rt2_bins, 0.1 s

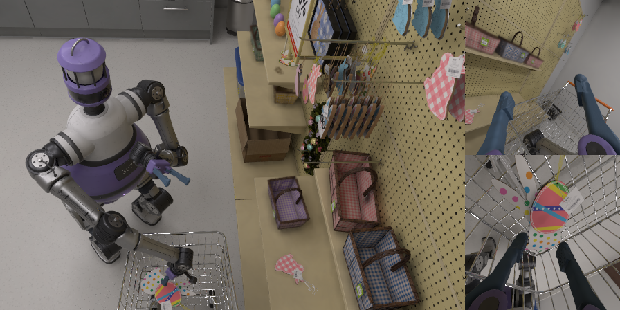R 551 -145 613, -19 -25 -95, -6 -96 26, 50. L 445 26 1089, 99 -2 13, -11 -73 68, 100. Camera 1007 -469 2306, -33 48 -81, 76 65 8

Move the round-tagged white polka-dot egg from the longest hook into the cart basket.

0 128 128 128 128 127 128 127 128 128 128 128 128 128 0
